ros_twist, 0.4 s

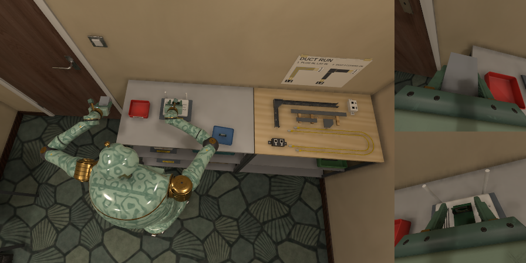R 645 -65 79, 82 10 -57, 12 -99 0, 64. L 527 367 133, 81 10 -58, 12 -99 0, 59. Base. Camera -16 -333 1457, 33 6 -94, 18 -98 0

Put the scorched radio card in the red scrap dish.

right_twist: {linear: {x: 0.005, y: 0.001, z: -0.003}, angular: {x: 0.00, y: 0.00, z: -0.01}}
right_gripper: {position: 0.064}
left_twist: {linear: {x: 0.000, y: 0.000, z: 0.000}, angular: {x: 0.00, y: 0.00, z: 0.00}}
left_gripper: {position: 0.049}
cmd_vel: {linear: {x: 0.000, y: 0.000}, angular: {z: 0.000}}
